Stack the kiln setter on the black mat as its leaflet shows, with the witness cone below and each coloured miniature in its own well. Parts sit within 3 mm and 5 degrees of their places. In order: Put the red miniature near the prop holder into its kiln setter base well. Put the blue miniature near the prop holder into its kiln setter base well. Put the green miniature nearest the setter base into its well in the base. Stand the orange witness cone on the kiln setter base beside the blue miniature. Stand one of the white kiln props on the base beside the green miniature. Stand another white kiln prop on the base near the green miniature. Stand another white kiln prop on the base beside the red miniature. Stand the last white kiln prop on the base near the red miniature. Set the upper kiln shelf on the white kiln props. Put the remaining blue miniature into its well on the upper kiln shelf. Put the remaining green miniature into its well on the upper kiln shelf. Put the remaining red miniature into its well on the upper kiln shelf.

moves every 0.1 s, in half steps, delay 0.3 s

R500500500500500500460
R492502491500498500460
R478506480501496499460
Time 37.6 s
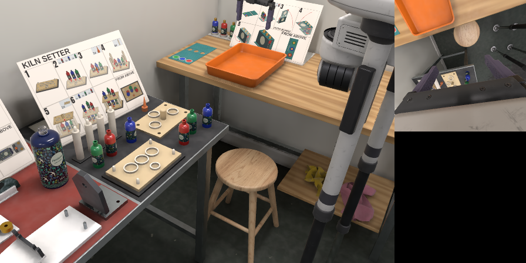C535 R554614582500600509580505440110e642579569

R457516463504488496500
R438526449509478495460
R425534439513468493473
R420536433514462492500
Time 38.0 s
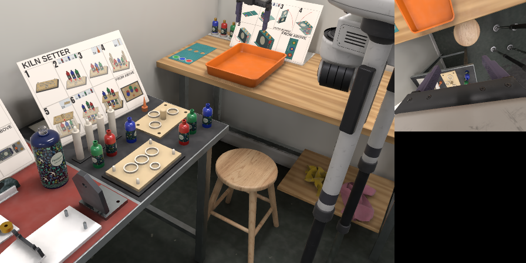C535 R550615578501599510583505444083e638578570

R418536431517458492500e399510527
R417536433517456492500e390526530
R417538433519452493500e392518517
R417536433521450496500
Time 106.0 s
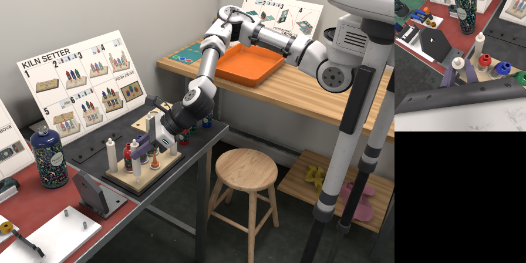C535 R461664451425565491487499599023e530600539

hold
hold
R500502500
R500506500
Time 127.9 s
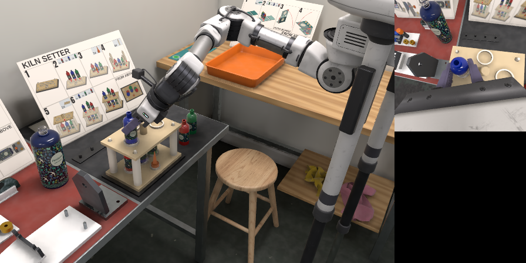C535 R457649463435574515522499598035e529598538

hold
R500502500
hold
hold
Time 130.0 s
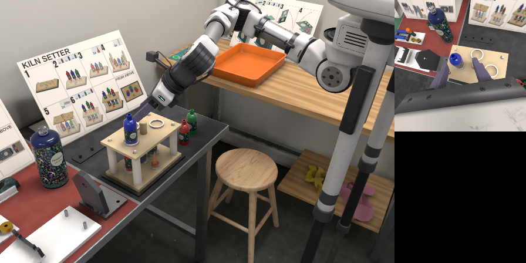C535 R468637466433573511515500599056e536592546

R563520587500480506500
R561526588500480503500
R558528588500478503500e651548575
R558534588500478506500e664552560
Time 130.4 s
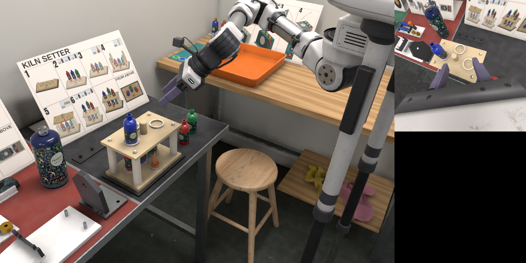C535 R484636485429571500500500600056e563596571

R558538588500478506500
R556540588500480503500
R553546585500480503500
R550554582500480503500
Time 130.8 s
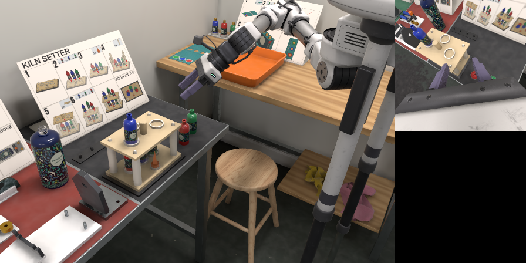C535 R497643503428569488484500599056e597607584

R543560578500482503500
R527568563500484503500e585524480
R509572544500488503500e546528487
R497562523500492500500
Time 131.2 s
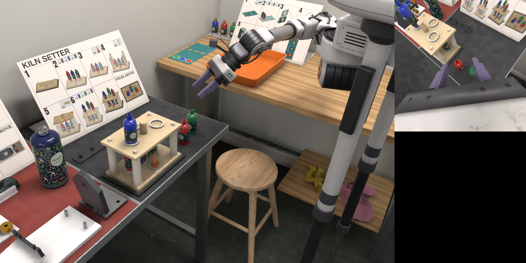C535 R507651518429567479471500596056e622615584

R490544504
R489524497501498499500
R494510497
hold
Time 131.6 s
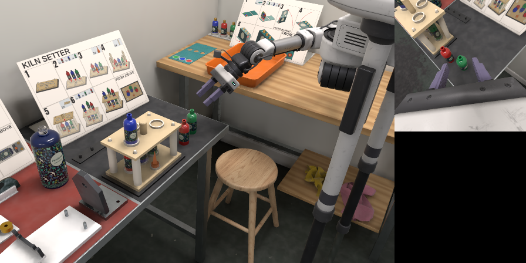C535 R509666528430565471463501593056e633623581

R500500500
hold
hold
R492514494
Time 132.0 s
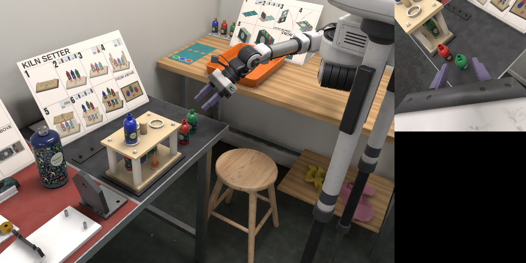C535 R508668528430566471462500593056e632623582

R483528491499500501500
R478540488
R476544489
R475546488499500499500
R476544489
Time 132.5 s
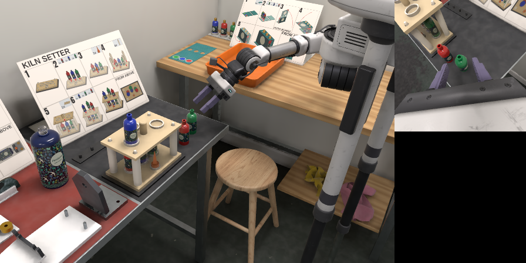C535 R507671527430565471462500593056e629626582

R482536492
R487526495
R494512497
R499504499
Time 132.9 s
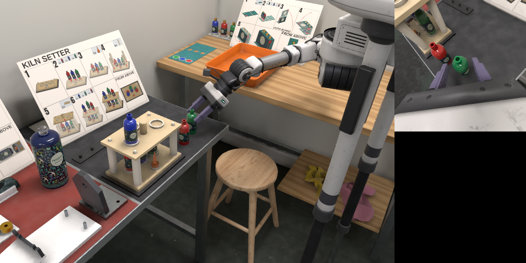C535 R501681524430565470462501593056e622636582

hold
hold
R500500500500500500460
R500500500500500500460
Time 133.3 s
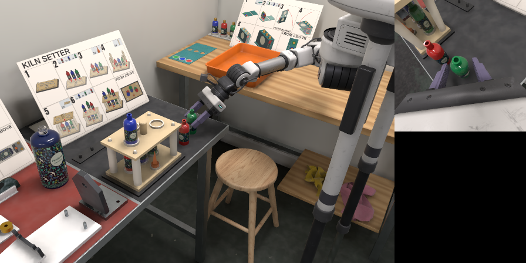C535 R500684524430565471462501593056e621638581

R500500500500500500460
hold
hold
R500500500500500500460
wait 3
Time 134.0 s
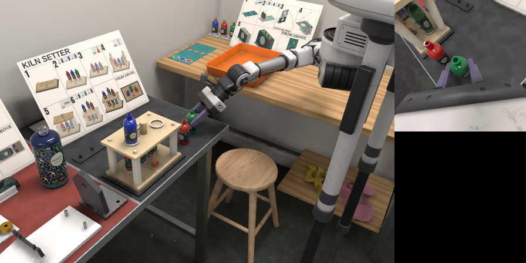C535 R500683524430565471462501593035e621638581

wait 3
R500480500
R497458500500502500500
R493430496500504500500
R485414487500506500500e473462512
R474408475500510500500e449460513
R463410464500512503500
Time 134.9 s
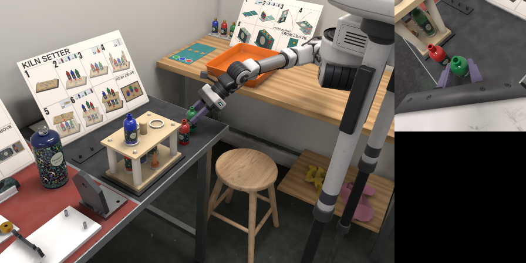C535 R499678524430565471463501593035e620634582

R453416456500514503500
R445424450500514500500
R441434443500514500500
R437442439500514500500
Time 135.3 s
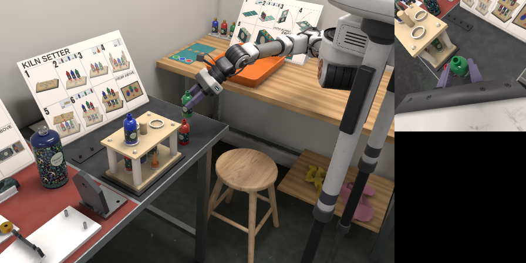C535 R495661519428565476468501595035e611628584

R434448436499514501500e376462471
R432452434501514501500
R433458432501514501500
R431464430500514500500
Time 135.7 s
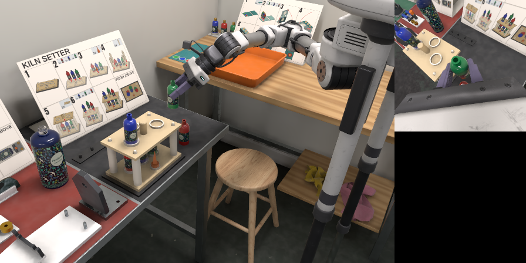C535 R480646506426566484479501598035e580620581

R431476430500512500500
R434490433500510500500
R445516445500508500500
R460538461501506501500
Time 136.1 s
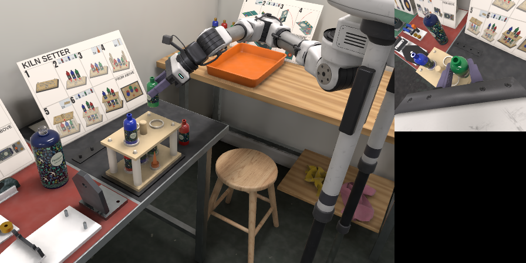C535 R466637492425565492489500599035e556612570

R481546480501504501500
R493540493
R500524500
R501512501
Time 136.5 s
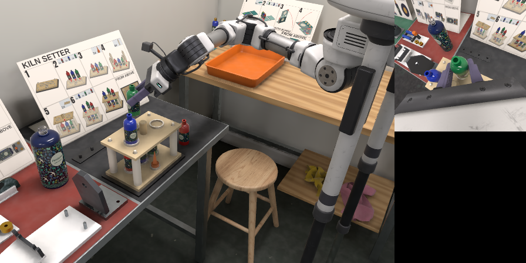C535 R455641481424565497495499600035e545614561

hold
R500502500500502500500
hold
hold
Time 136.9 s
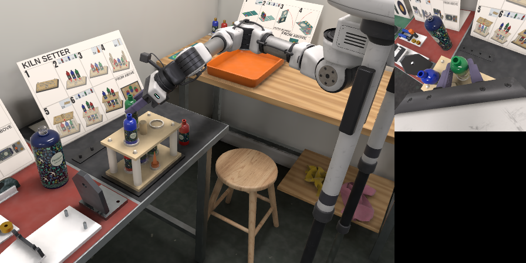C535 R455646481424565497495499600035e545616561

hold
R500504497
R499506493
R499508493
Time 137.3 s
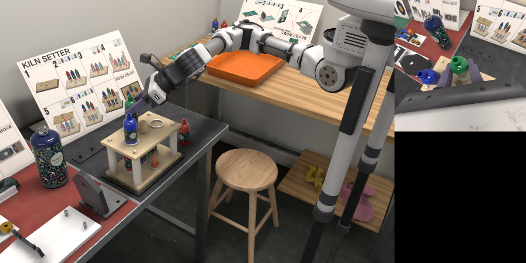C535 R455646481424565497496499600035e545616561

R500510497
R500510500
R500508500
R500508500
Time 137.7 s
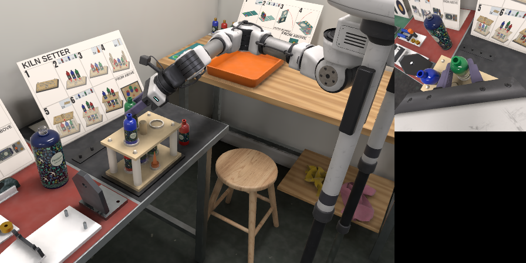C535 R455647480424565498496499600035e544616560

R500508500
R500506500
hold
hold
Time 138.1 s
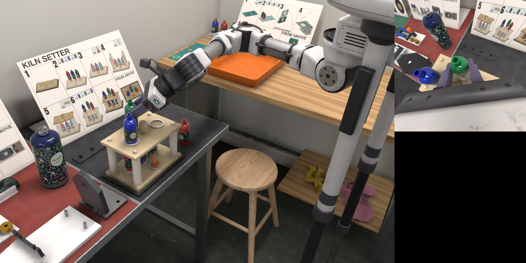C535 R455649480424565497496499600035e544618560

R501500499500500500523
hold
R500500500
hold
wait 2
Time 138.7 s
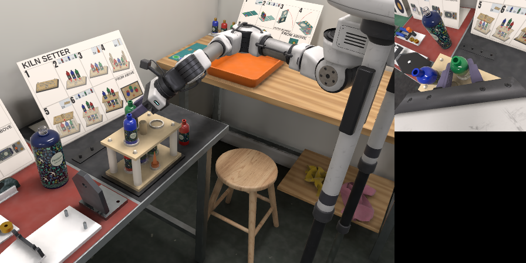C535 R455650480424565497496499600035e544618560

hold
hold
R511484500e504484504
R524466502500502500500
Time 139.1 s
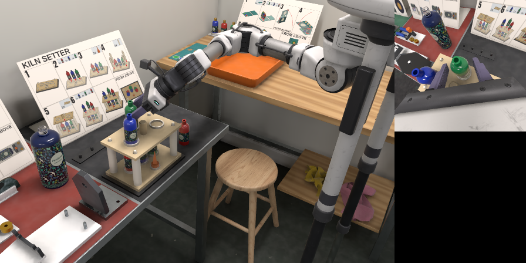C535 R455650480424565497496499600058e544618560

R544460511499508499500
R560468520499518496500
R578484530500526494500
R589500539500532494500
R592514542499536493500e517486512
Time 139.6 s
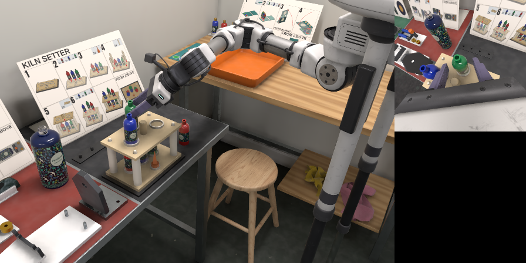C535 R461644481424565500500500600058e547613562

R587522542499536493500e513490507
R582528540499536493500e513478507
R580532540499536493500e514446503
R575544545499536493500e518418499
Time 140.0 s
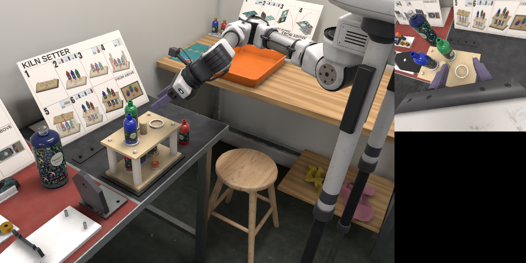C535 R477644488428568514520500598058e550611565

R568556546497536491500e516440499
R547568544497532491500e504488499
R524574537497526494500e497508500
R505562526497516497500e493494490
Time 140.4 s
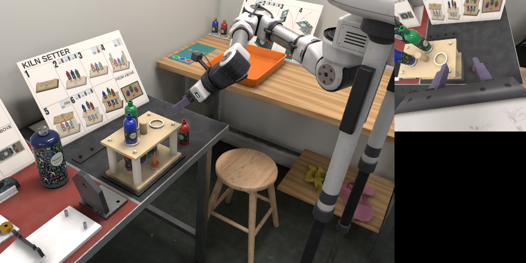C535 R496652499439572533547499588058e554599566

R497542514499508499500e492492488
R494522505
R497512503
hold
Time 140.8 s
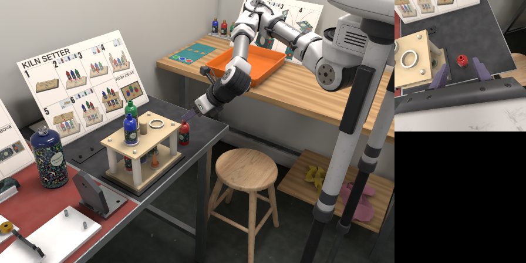C535 R500665505447574541560499580058e554599566

hold
hold
R493516504
R487532510
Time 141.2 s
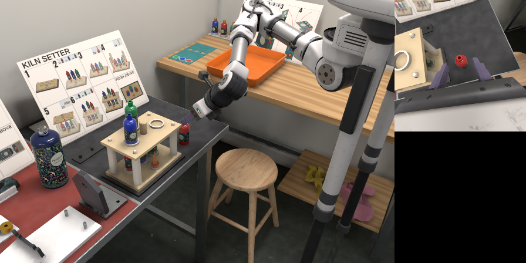C535 R500668506447574541561499579058e553600566

R484542512
R484546512499500499500
R483548511
R484546512
R487536510
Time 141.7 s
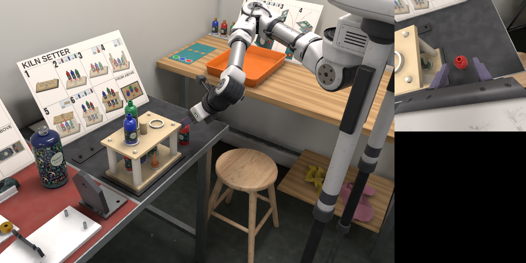C535 R497674508447574541561499579058e553604566

R491526508
R496514504
hold
hold
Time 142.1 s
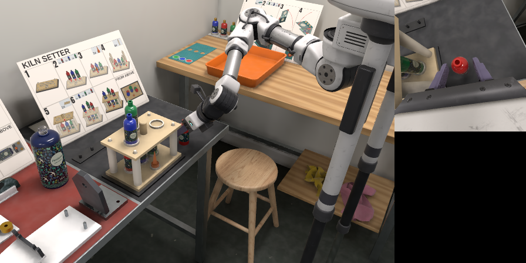C535 R494683511448575541561499579058e552608566

hold
R500500500501500499460
R500500500501500499460
R500500500500500500460
hold
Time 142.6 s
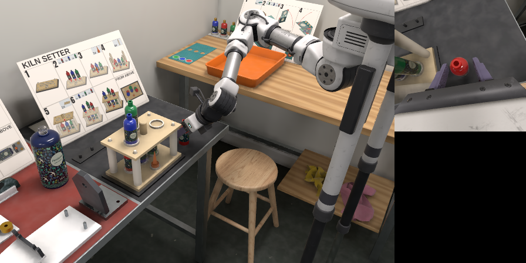C535 R494684511448575541561499579058e552609566

R500500500500500500460
R500500500500500500464
hold
hold
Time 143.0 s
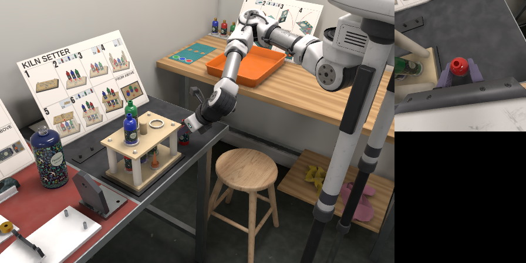C535 R494684511448575541561499579035e552609566

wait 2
R500476500
R499450499500498500500e510464502
R496420496500494500500e520444506
R492398491500490500500e527436508
R486388485500486500500e527436502
R479388478501484501500e521440496
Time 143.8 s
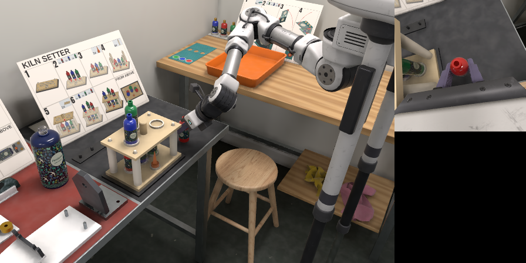C535 R493679511448575541561499579035e553606567

R467396465501484501500e503450486
R456406451499484501500e486462477
R444426435499484501500e463472461
R436448426500484500500
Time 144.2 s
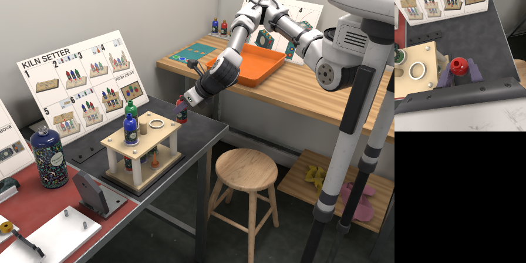C535 R491658508444575536553499585035e558592567

R440478430500488500500
R452506443500492500500
R473528468501494501500
R488536487
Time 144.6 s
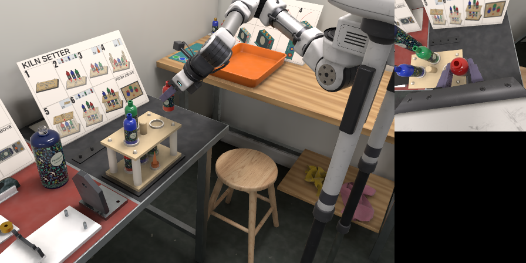C535 R480641495440575529543499590035e551586560

R497528497499498501500
R500514500
hold
hold
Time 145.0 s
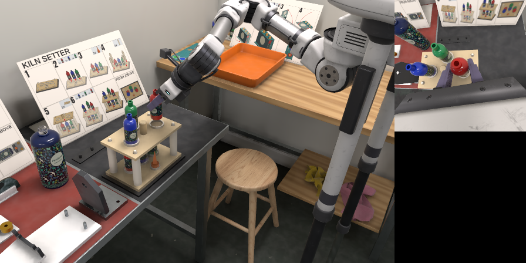C535 R473646487439574527539499592035e544589554

R501500499
hold
R500500500
R500504500
R501508501
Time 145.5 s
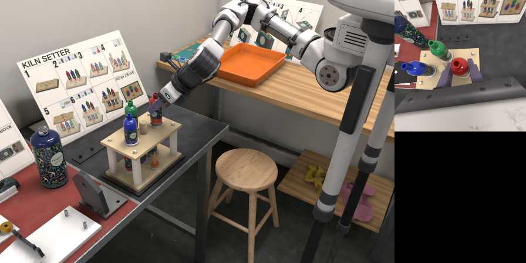C535 R473647487439574526539500592035e544590554

R501510499
R500508500
R500508500
R500508500
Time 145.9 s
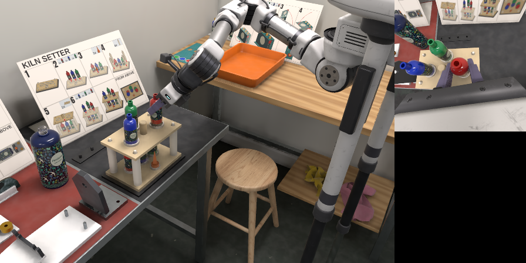C535 R473648487439575526539500592035e544590554

R500510500
R500508500
hold
R501502499
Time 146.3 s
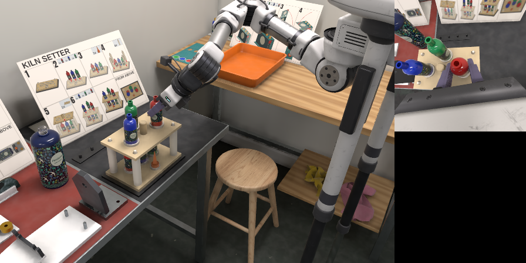C535 R473650487438574526539500592035e543591554

hold
R500500500
R500500500500500500523
hold
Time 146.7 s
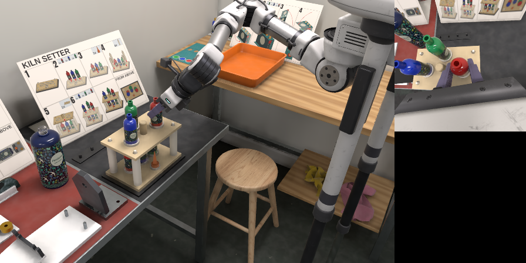C535 R473651487438574526539500592035e543592554

hold
hold
hold
hold
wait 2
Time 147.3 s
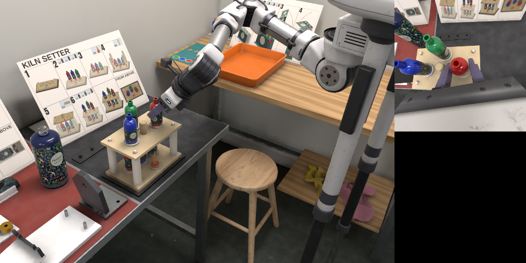C535 R473651487438574526539499592046e543592554

R509482497
R519462493
R536442485
R550432477
R566432471e503488497
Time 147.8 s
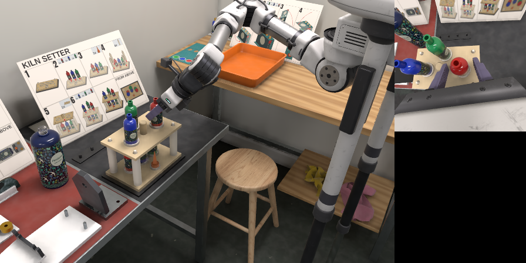C535 R474649486438574526538500592058e544590554

R573436469e497496494
R573444469
R566452471
R553466477
